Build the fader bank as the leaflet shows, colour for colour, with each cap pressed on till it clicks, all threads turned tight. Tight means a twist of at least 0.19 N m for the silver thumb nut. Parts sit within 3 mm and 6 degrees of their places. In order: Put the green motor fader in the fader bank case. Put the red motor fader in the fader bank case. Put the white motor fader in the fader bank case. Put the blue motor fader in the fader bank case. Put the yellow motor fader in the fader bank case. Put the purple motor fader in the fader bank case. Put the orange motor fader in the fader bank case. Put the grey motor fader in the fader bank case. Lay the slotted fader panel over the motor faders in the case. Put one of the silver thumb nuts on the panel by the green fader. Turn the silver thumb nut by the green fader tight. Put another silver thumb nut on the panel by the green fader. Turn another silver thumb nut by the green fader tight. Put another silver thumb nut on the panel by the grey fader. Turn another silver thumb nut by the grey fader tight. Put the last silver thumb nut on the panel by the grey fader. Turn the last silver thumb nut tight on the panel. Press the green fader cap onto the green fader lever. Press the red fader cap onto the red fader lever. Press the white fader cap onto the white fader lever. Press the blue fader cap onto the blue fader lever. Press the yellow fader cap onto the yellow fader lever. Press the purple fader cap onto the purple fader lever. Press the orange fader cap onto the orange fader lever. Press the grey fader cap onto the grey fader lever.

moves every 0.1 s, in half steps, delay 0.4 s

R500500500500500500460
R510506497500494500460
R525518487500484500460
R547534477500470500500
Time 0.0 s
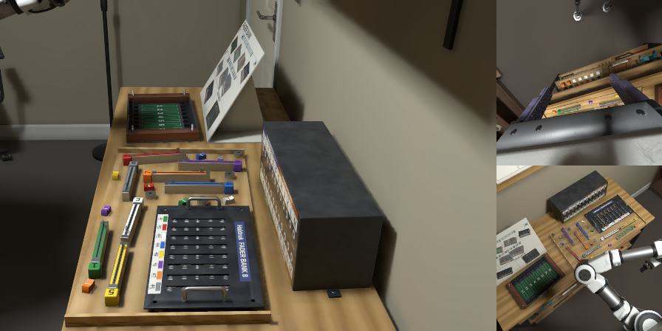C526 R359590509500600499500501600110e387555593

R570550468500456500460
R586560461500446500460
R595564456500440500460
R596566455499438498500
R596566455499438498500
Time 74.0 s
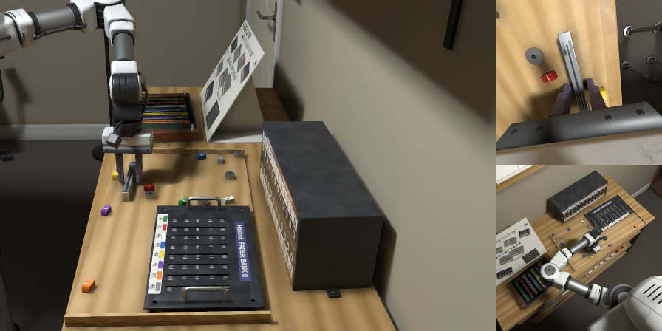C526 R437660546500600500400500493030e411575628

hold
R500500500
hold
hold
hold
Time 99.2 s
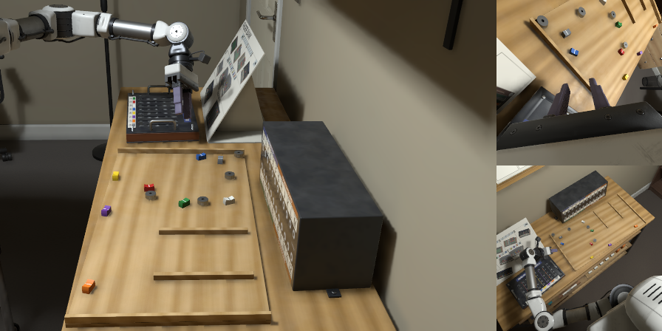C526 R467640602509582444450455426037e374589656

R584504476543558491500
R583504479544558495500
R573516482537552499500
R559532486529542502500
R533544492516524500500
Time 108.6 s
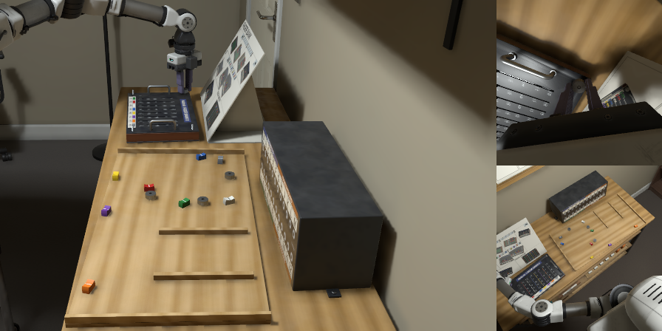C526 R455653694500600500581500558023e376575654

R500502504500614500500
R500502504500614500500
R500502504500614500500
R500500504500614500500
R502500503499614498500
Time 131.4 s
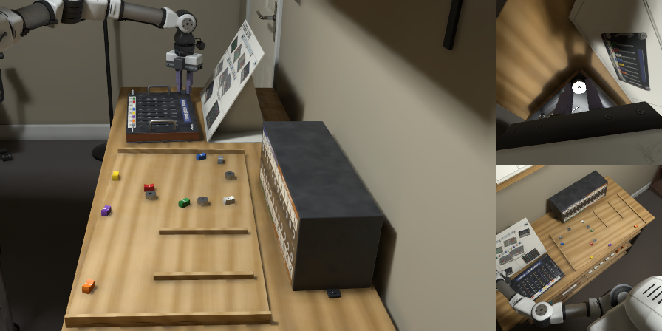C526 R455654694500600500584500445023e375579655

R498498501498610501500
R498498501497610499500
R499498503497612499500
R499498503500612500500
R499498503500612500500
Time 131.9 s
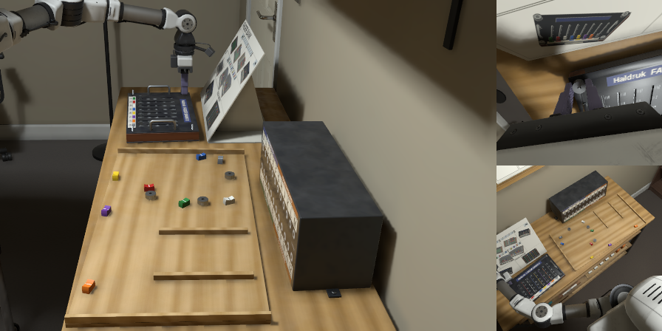C526 R455654694499600501494500400023e374581656

R499498503500612500500
R499498503500612500500
R502498499500612500500
R501498497500614500500
R499500498498616501500
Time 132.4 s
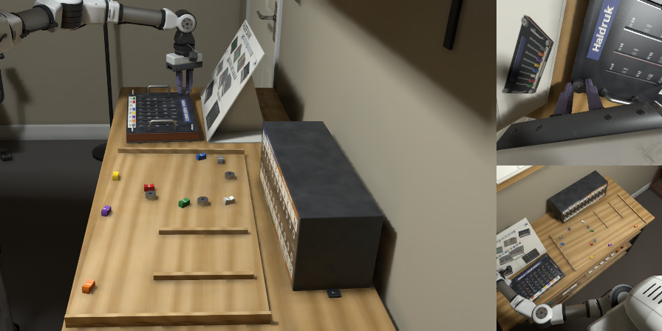C526 R455654695500600500410500456024e374583656

R499500498498606501500
R500500500500566500500
R498500501500526500500
hold
hold
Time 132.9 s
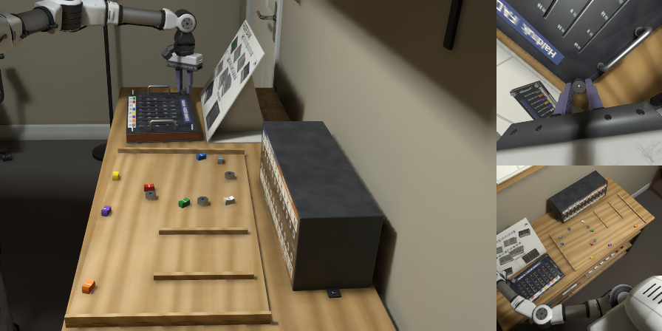C526 R455654694500600500416500554024e374585656

R498500501500518500500
R498500501500532500500
R498500501500524500500
hold
hold
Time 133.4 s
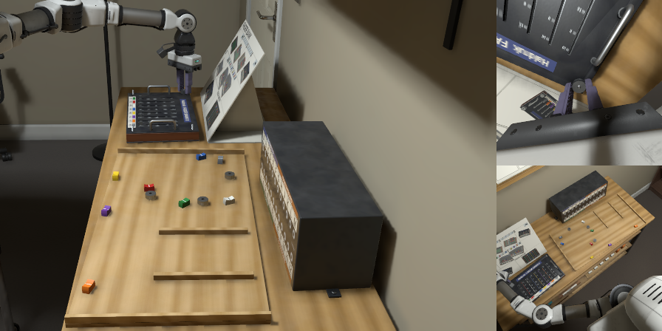C526 R455654695500600500426500567023e374585656

R498500501501500502510
hold
hold
hold
hold
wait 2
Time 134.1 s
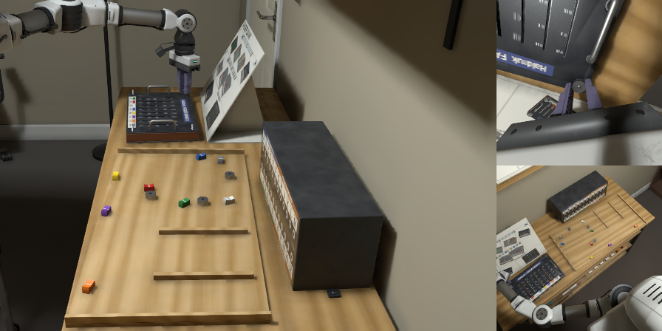C526 R455654694500600500434500575023e374585656

hold
R502496499
R502478499
R502458496500498500500
R507444477500482500500
R514444452500464500504
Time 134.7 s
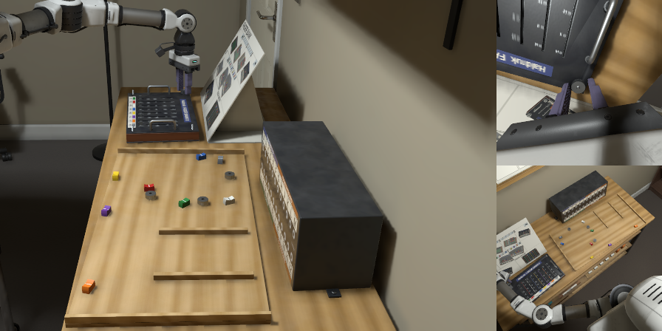C526 R455653695499600500434500575033e374585656

R524464426500446500500
R528488407500432500500
R531500398500426500500
R531500398500426500500
R531500398500426500500
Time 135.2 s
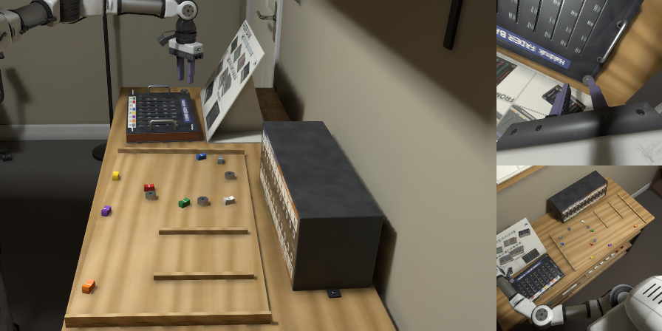C526 R458641685500600500417500556033e372577656

R531500398500424500500
R532500400500424500500
R533500399500424500500e536480479
R532500400499424498500e540478477
R531500398499424498500
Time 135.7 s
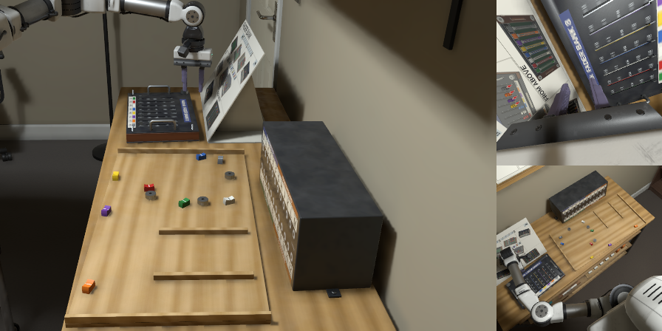C526 R467641657500600501401500489037e377572654

R531500398500426500500
R532500400500426500500
R532500400500424500500
R531500398500424500500
R532500397500426500500
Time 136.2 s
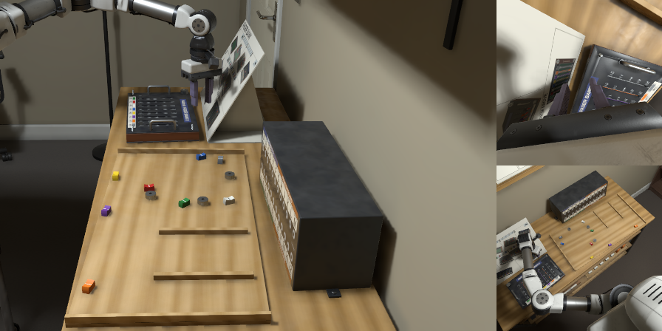C526 R475641629500600501432500427037e388567647

R532500400500426500500
R532500400502424499500
R531500398501424497500
R531500398499424498500
R532498400500424500500
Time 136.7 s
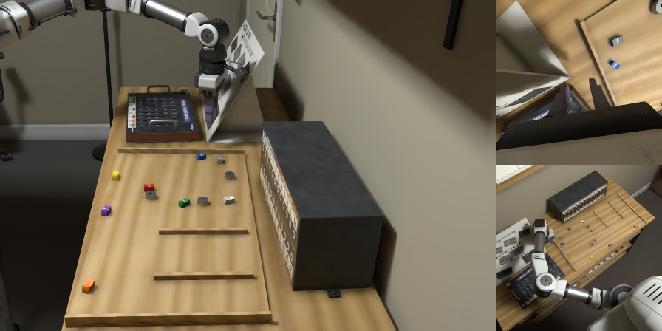C526 R484641601499600500496500400037e402564635

R532500400500426500500
R533502402502428499500
R526516415502436499500
R520530432500450500500
R511540463499472498500
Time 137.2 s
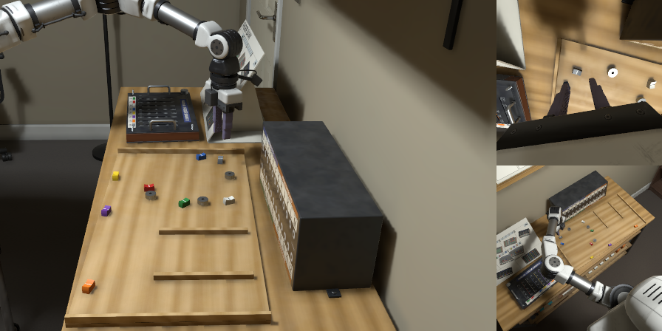C526 R493641573499600500563500422037e416563617

R503542489
R500526500
R500508500
hold
hold
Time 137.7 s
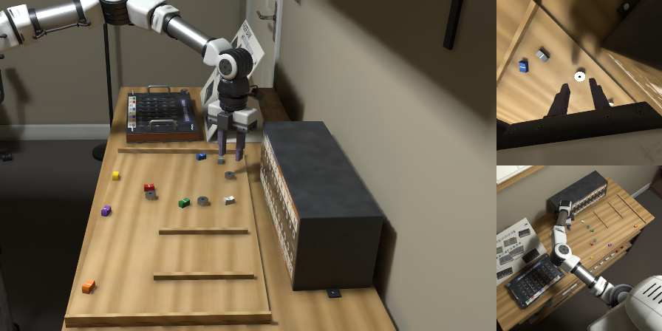C526 R497649559500600500587500451037e423567606

R499512498
R500524496
R500532496
R501532497
R500530500
R500526500
